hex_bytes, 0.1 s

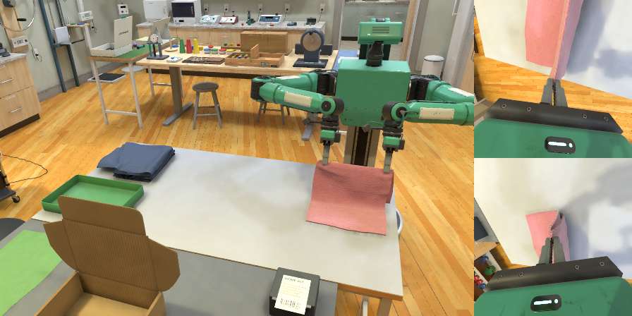R 314 688 1237, -11 95 -30, 31 32 90, 5. L 522 688 1165, -11 95 -30, 31 32 89, 4. Base. Camera 854, -2 47 88, 100 3 0

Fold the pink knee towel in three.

8067747D78437FC805FFF7F97737D48458037FDFFF800800800
